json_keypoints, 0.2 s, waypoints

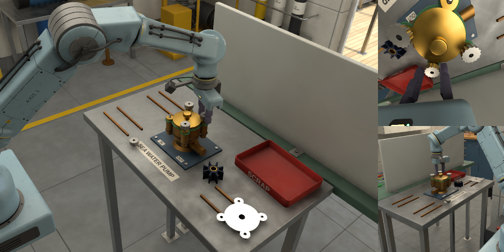R 622 -178 118, 0 0 -100, 30 95 0, 34. Base. Camera 31 -811 717, 52 61 -60, 78 -63 4
{"arm": {"points": [621.3, -177.8, 237.5, 613.7, -203.7, 117.5, 629.8, -152.0, 117.6]}, "base": [0.0, 0.0, 0.000]}

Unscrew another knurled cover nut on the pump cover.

{"arm": {"points": [631.9, -187.4, 237.7, 607.2, -197.3, 117.6, 657.3, -178.3, 117.7]}, "base": [0.1, 0.0, 0.000]}
